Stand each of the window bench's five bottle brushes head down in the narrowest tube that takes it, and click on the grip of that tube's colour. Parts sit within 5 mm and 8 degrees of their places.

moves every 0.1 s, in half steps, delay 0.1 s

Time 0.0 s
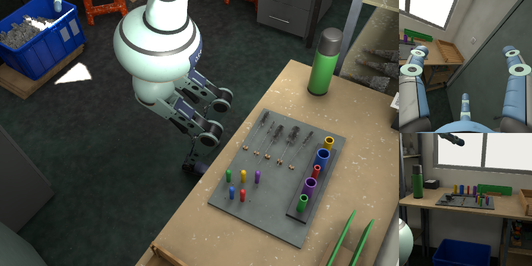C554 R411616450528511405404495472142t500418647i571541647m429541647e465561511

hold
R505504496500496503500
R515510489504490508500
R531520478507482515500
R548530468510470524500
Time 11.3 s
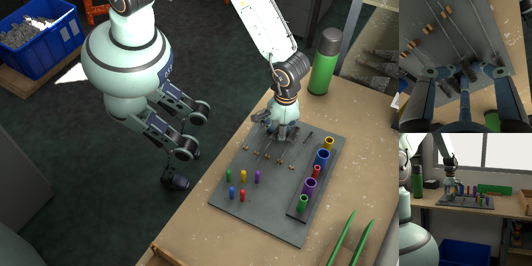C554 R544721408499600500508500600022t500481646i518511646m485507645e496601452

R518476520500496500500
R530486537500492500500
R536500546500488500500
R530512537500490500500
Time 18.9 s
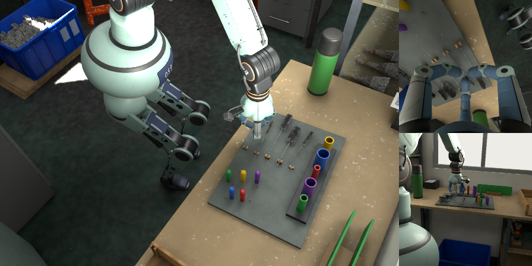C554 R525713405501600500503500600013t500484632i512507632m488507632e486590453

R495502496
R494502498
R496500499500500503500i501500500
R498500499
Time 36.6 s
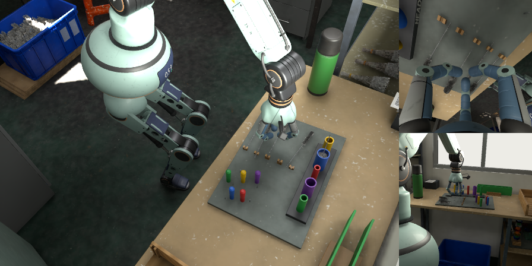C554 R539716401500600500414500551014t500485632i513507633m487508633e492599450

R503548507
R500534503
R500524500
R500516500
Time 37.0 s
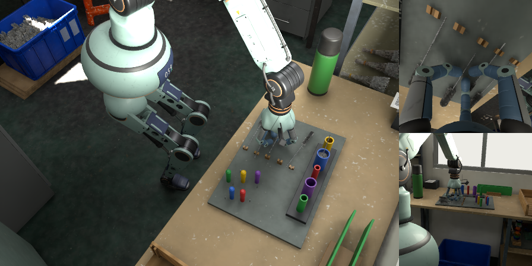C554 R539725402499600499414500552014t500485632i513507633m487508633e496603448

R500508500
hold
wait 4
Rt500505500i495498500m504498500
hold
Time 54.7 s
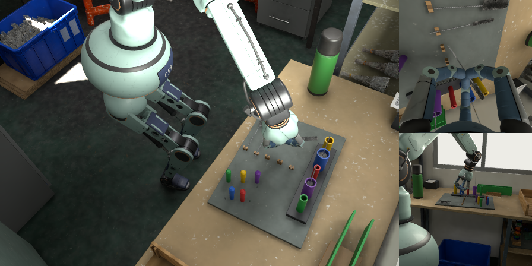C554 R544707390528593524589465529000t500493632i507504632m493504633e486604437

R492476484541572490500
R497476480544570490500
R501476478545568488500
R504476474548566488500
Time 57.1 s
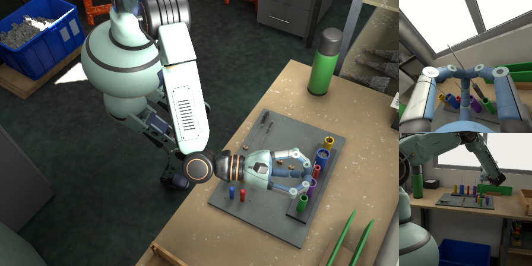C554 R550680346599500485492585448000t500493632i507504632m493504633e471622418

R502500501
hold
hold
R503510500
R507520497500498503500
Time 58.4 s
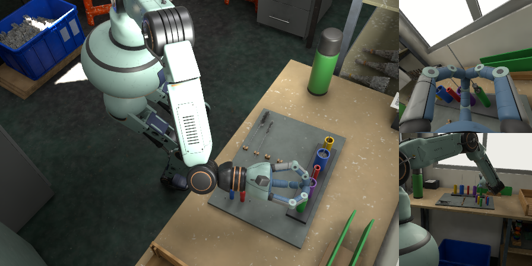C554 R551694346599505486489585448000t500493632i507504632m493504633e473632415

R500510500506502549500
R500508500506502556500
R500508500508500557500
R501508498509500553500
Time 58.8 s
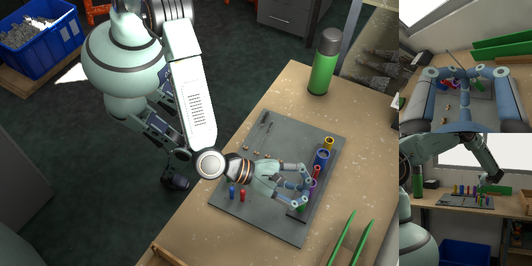C554 R551698346591540487459578453000t500493632i508505633m493503633e473621419

R502506497507500542500
R504506498504500532500
R503508500502502521500
R503510500501502513500
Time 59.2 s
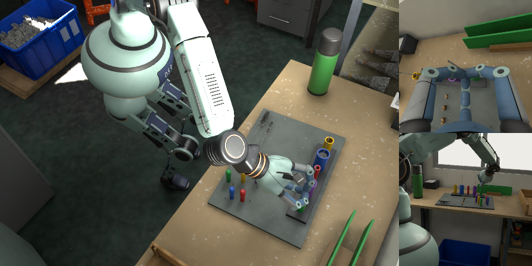C554 R551700346575566489437564456000t500493632i508505633m494504632e476616423

R503508500501500506500
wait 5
Rt500501499i497499498m502499498
Rt500500499i499500500m501500500
Rt500498500i502501500m498501500
Rt500496500i504502500m496502500
Rt500492501i506503500m494503500
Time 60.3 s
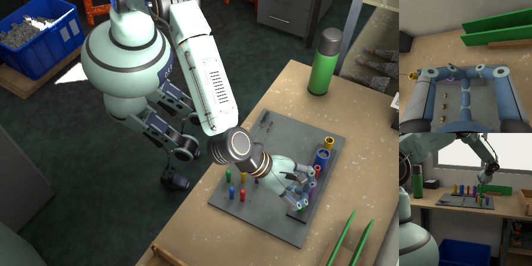C554 R551701346573568489435562456001t500492631i508505633m493504633e477617423

Rt500491501i504502500
Rt500493501
Rt500498501m498501500
Rt500501500
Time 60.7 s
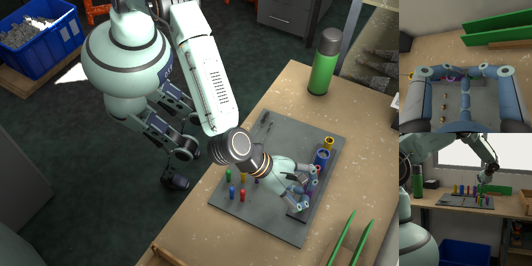C554 R551701346573568489436562456015t500483632i513508632m488507633e477617423

Rt500502500
hold
hold
hold
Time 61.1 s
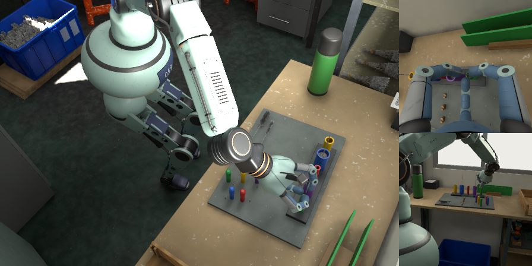C554 R551701346573568489436563456015t500485632i513508632m487508633e477617423

R489490502
R476480505499498502500
R460468511494490505500
R448466517485480511500
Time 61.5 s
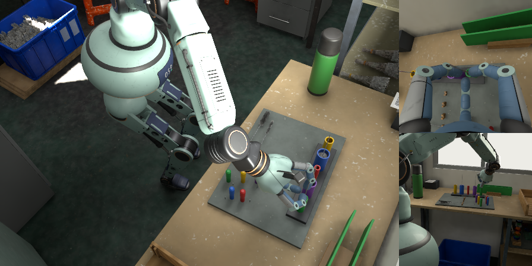C554 R548699347573568489436562455015t500485632i513508632m487508633e476614424

R447476526470464518500
R455490534459448522500
R466498537455440524500
R471502536455436524500
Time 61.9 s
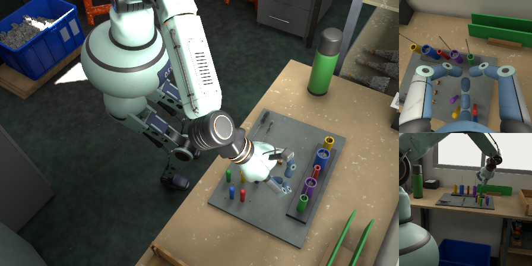C554 R538694352567574492445543428015t500485632i513508632m487508633e472605428

R480504535456434523500
R485504534460434521500
R491504530468444517500
R492504524476456512500
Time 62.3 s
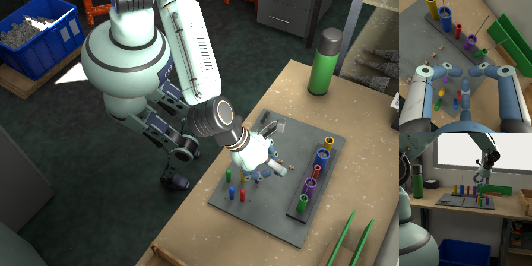C554 R532695360557582497484507402015t500485632i513508632m487508633e472599432

R497502515484470508500
R499500509491482506500
R499502504495490504500
R500502503496494502500
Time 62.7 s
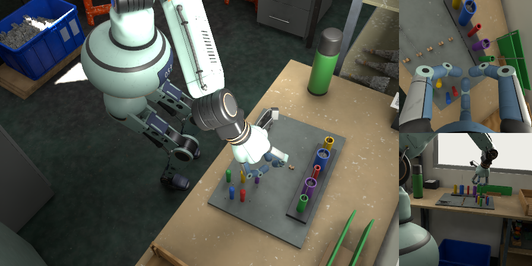C554 R531696364552586499510493401015t500485632i513508632m487508633e473597434

R499500502
hold
R500500500
hold
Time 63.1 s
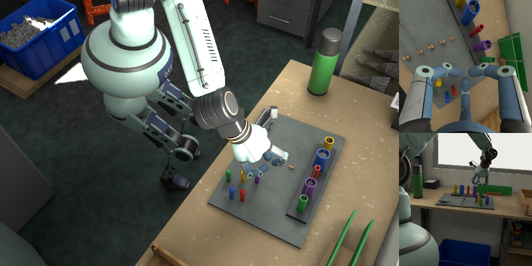C554 R531696364551586498511491401015t500485632i513508632m487508633e473597434

hold
Rt500492507i507504507m493504507
Rt500474515i524514516m475514516
Rt500451516i543525516m457525516
Rt500447507i544526507m456525507
Ri535521498m465520498
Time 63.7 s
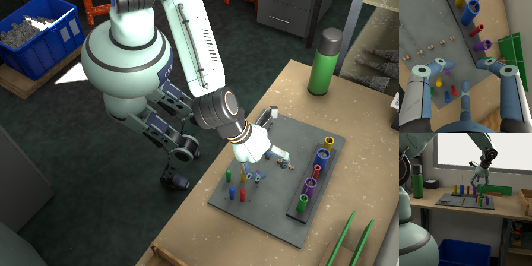C554 R531696364551586498511491401067t500459648i535520648m464521648e473597434

Rt500479496
Ri509505498
hold
hold
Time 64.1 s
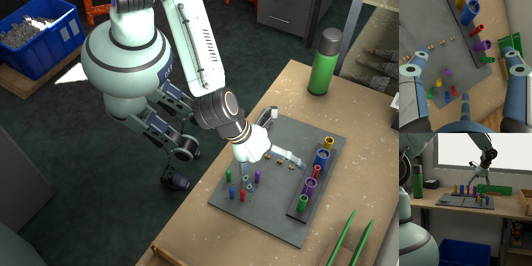C554 R531696364551586498511491401142t500419647i570541647m430540647e473597434

R500500503499496502500t500505501i495497500m505497500
R501502506496490502500t500515500i490494500m511494500
R500502510492482504500t500513500i491494500m510494500
R499504514488474506500t500509499i491495499m510494499
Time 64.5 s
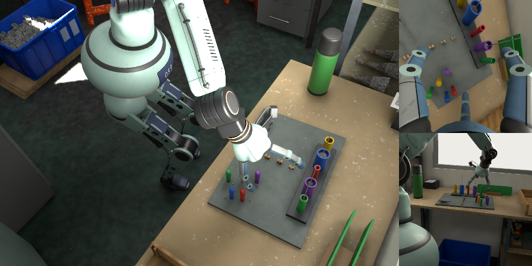C554 R531696365550586499515490402135t500424647i565538647m435537647e473597435

R500506520484466508500t500505500i491495500m510494500
R502506524481458509500t500504500i491495500m510494500
R503506527480454510500t500505500i490494500m511494500
R502508528477450511500t500507500i491494500m510494500
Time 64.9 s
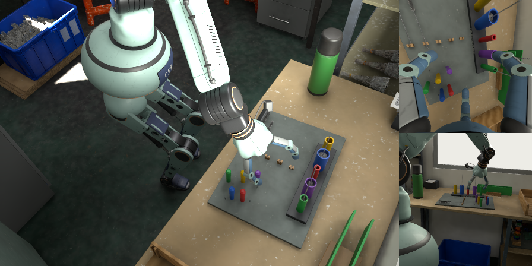C554 R531697369546589501540481410109t500435647i554531647m448530647e474596436

R502508531477446511500t500508500i490494500m510494500
R503508534479446512500t500509500i490494500m511494500
R504506532480446510500t500508500i490494500m510494500
R504506532482446512500t500508500i490494500m510494500
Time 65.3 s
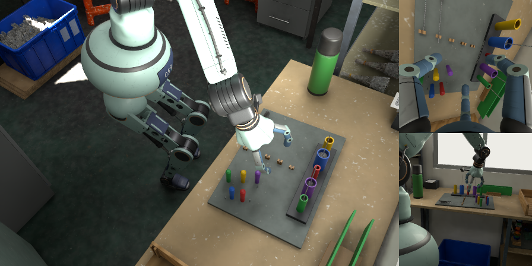C554 R531699376538593502573472437084t500444647i542524647m460523647e476594440

R502508531483446510500t500508500i489494500m510494500
R504508532483446510500t500511500i489494500m511494500
R503508534483444510500t500512500i489494500m511494500
R503508534486444509500t500512500i490494500m505497500
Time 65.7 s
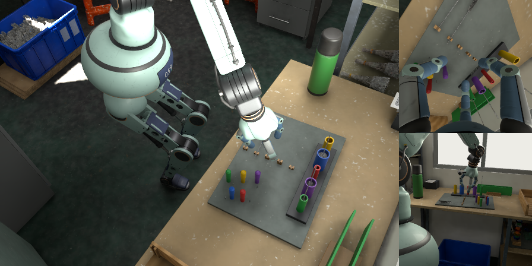C554 R531701384529596503594472482054t500457647i528516647m474515647e479592445

R501508533487446511500t500513500i495497500m505497500
R503508534486444509500t500513500i496498500
R503508534486444509500t500502499i496498498m504498499
R501508536489444509500t500508496i486492494m513492494
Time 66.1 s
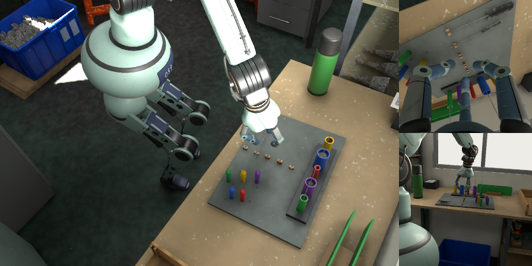C554 R531703391522598504595478521035t500471647i521512647m479512647e481590447

R501508536490444510500t500504499i496498499m504498499
R501510536490444510500t500512497i490494495m510494495
R500510537491442509500t500516494i484491490m516491490
R499508536491442509500t500498501i504502502m496502502
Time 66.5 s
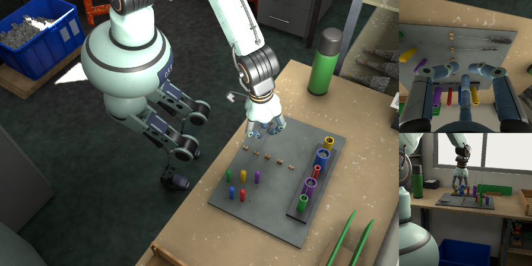C554 R531705398513599503578488561018t500479645i513507644m487507644e483589451

R499508536491442509500t500493504i512507506m488507506
R499510536494442508500
R498508533496446509500
R498506530497450508500
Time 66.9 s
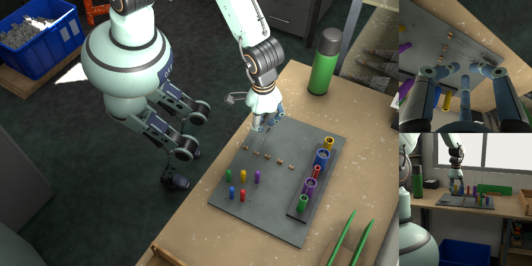C554 R531707406507600501545496589024t500478646i517509646m483509646e485588455

R497506528496456505500
R498506520496466505500
R498504516499476504500
R499502512500482503500
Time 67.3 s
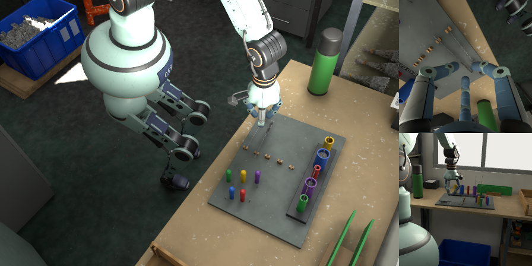C554 R530708412502600500513500599028t500477647i519511647m481511647e486587458

R500502507499488502500
R499502504499492502500
hold
R499500502500498500500
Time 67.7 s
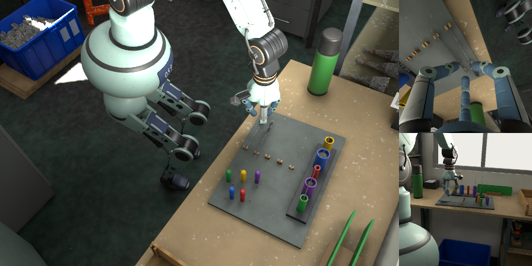C554 R530709414500600500503500600028t500477647i519511647m481511647e486586459

R499500502500498500500
hold
hold
R509506511
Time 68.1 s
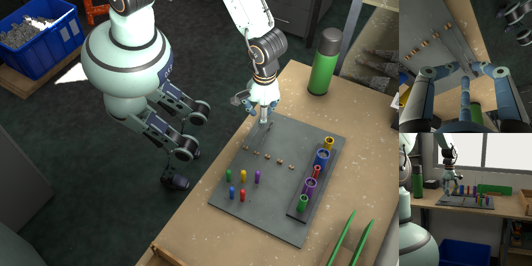C554 R530709414500600500501500600028t500477647i519511647m481511647e486586459

R517514527
R523530539
R525548540502502501500
R517554527
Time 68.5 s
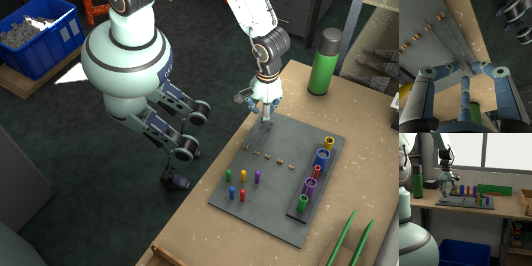C554 R533712419500600500501500600028t500477647i519511647m481511647e488587460

R507546510
R500534503
R500520500
R498510499
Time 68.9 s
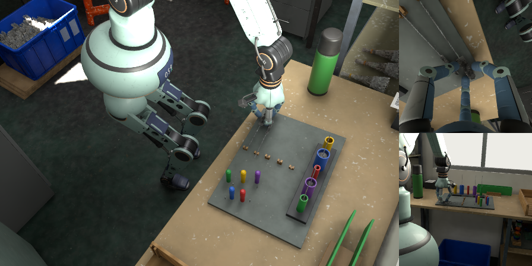C554 R535722423499600500502500600028t500477647i519511647m481511647e493593459

hold
hold
Rt500505500i496498500m504498500
R500504500
Rt500505500
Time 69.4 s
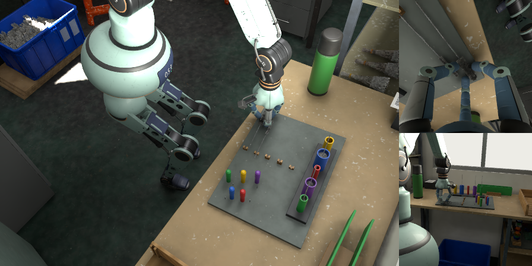C554 R535723423499600500502500600027t500479647i519511646m481511646e494593458

Rt500505500i501500500m504498500
Rt500506500m504497500
Rt500506500m500500499
Rt500506500i500499500m499501500
